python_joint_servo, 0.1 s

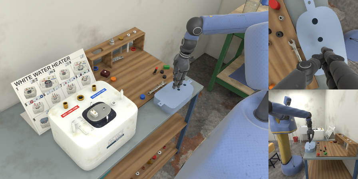R joints 110 72 -118 123 -73 0 -22, 600 -438 128, 8 8 -99, -95 32 -5, 0, tips 0 24 174, 15 31 192, -15 31 192. Torso joints 704. Base. Camera -12 527 1113, 50 -52 -70, -67 -74 7
arm.servo_j([1.925, 1.249, -2.057, 2.151, -1.277, 0.000, -0.375])
arm.gripper.move(0.000)
arm.move_thumb(0.000, 0.024, 0.174)
arm.move_index(0.015, 0.031, 0.192)
arm.move_middle(-0.015, 0.031, 0.192)
torso.move(0.704)
base.move(0.000, 0.000, 0.000)

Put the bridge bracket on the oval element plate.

arm.servo_j([1.910, 1.289, -2.038, 2.139, -1.217, -0.034, -0.181])
arm.move_thumb(0.000, 0.043, 0.157)
arm.move_index(0.015, 0.021, 0.191)
arm.move_middle(-0.015, 0.021, 0.191)
